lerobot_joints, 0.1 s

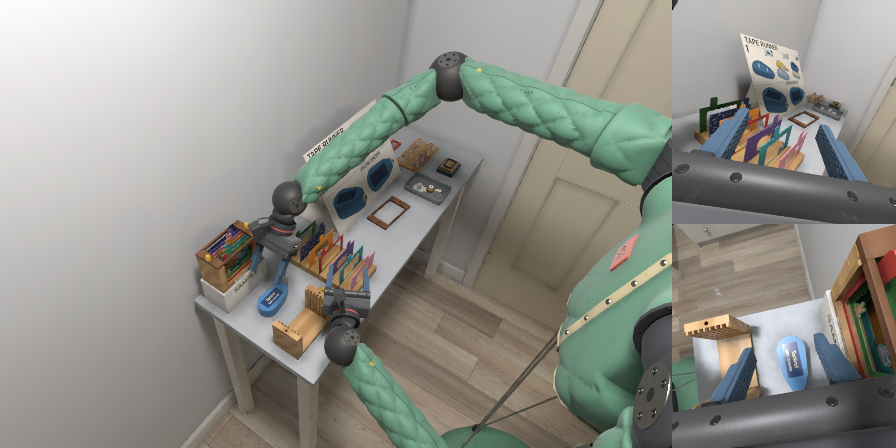R joints 87 26 -114 88 -75 36 -32, 824 50 158, 5 52 -85, 99 -10 0, 67. L joints -2 8 -17 112 -100 48 -67, 637 -50 173, 41 -91 0, -91 -41 0, 78. Torso joints 851. Camera 373 588 1048, 30 -63 -71, -88 -47 4
{"right_j1.pos": 86.6, "right_j2.pos": 25.7, "right_j3.pos": -113.5, "right_j4.pos": 88.3, "right_j5.pos": -75.3, "right_j6.pos": 36.1, "right_j7.pos": -32.0, "right_grip.pos": 61, "left_j1.pos": -2.3, "left_j2.pos": 7.5, "left_j3.pos": -17.5, "left_j4.pos": 112.3, "left_j5.pos": -99.6, "left_j6.pos": 48.1, "left_j7.pos": -66.7, "left_grip.pos": 71, "t1.pos": 850.6}

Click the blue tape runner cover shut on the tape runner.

{"done": true}
